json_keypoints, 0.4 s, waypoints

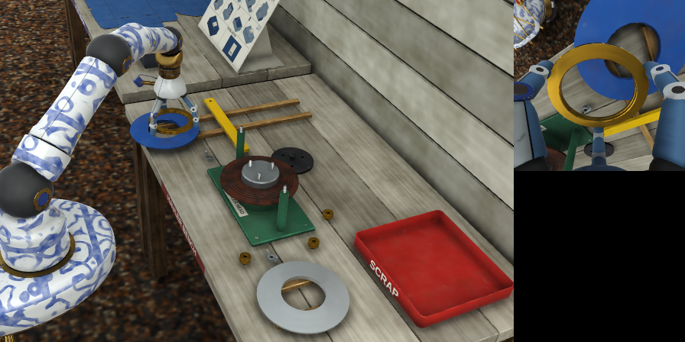R 489 421 100, 0 0 -100, 86 50 0, 126, tips 0 -72 147, 60 34 147, -63 35 147. Base. Camera 73 -1022 1063, 35 71 -61, 92 -40 6
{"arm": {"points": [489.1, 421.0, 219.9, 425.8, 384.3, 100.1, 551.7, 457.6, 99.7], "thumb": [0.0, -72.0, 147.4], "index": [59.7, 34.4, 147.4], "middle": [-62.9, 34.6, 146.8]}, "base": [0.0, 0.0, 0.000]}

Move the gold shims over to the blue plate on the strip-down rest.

{"arm": {"points": [487.9, 424.2, 173.5, 431.2, 391.0, 53.6, 544.5, 456.5, 53.4], "thumb": [-1.0, -55.7, 149.5], "index": [39.6, 23.7, 148.6], "middle": [-39.6, 19.2, 148.8]}, "base": [-0.6, -0.4, 0.000]}
